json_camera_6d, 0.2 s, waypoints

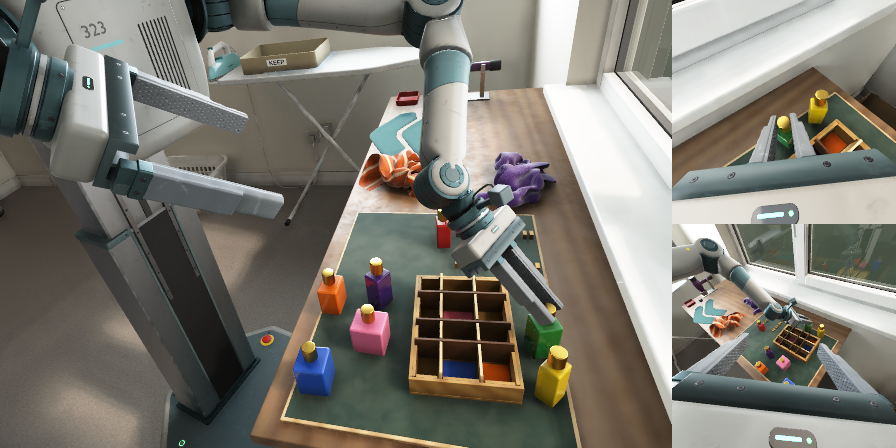R -89 -66 433, 75 16 64, 37 70 -61, 128. L 331 134 662, 63 77 -6, -67 50 -55, 23. Camera 636, -15 -81 -56
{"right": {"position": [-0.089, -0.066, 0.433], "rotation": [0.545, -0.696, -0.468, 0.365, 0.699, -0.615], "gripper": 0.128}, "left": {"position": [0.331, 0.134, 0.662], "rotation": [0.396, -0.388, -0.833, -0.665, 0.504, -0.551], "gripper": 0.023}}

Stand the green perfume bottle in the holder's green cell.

{"right": {"position": [-0.089, -0.066, 0.433], "rotation": [0.545, -0.696, -0.468, 0.365, 0.699, -0.614], "gripper": 0.128}, "left": {"position": [0.330, 0.129, 0.659], "rotation": [0.396, -0.389, -0.832, -0.664, 0.504, -0.552], "gripper": 0.000}}
